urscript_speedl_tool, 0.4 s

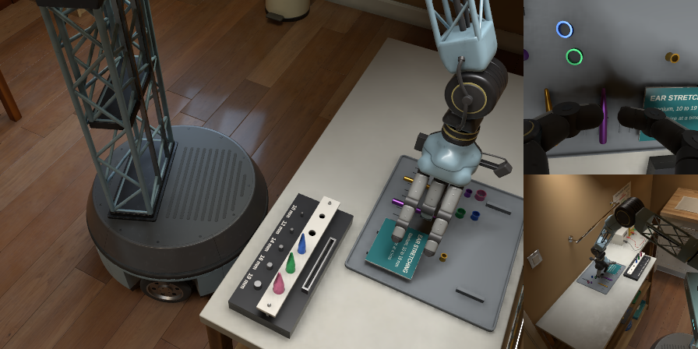R 331 835 655, -5 99 -10, -50 -11 -86, 14, tips 0 -20 158, 30 125 157, 0 17 160, -30 125 157. Base. Camera 881, 0 75 66, 100 0 0

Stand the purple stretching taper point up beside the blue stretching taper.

speedl(in_tool([0.001, -0.005, 0.028, 0.00, -0.02, -0.01]), a=5)
rq_move(231)
set_thumb([0.000, 0.000, 0.000])
set_index([0.000, 0.000, 0.000])
set_middle([0.000, 0.000, 0.000])
set_ring([0.000, 0.000, 0.000])
set_base([0.000, 0.000, 0.000])
